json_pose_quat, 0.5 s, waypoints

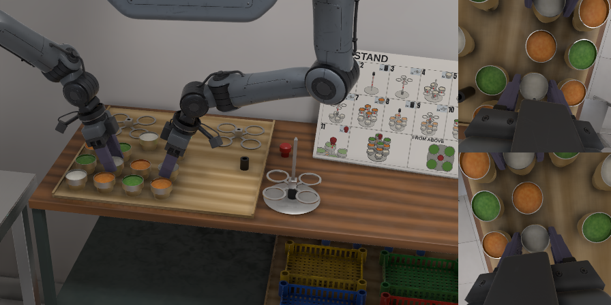R 232 88 49, 5 34 -94, 99 -11 1, 52. L 247 229 49, -4 -33 -94, -99 11 1, 52. Base. Camera -1400 -122 1057, 86 3 -51, 4 -100 2
{"right": {"position": [0.232, 0.088, 0.049], "rotation": [0.114, -0.734, -0.656, -0.133], "gripper": 0.052}, "left": {"position": [0.247, 0.229, 0.049], "rotation": [0.129, 0.656, -0.735, 0.111], "gripper": 0.052}, "base": [0.000, 0.000, 0.000]}

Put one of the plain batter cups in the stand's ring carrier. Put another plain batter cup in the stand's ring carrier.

{"right": {"position": [0.207, 0.044, 0.090], "gripper": 0.050}, "left": {"position": [0.247, 0.179, 0.105], "gripper": 0.050}}
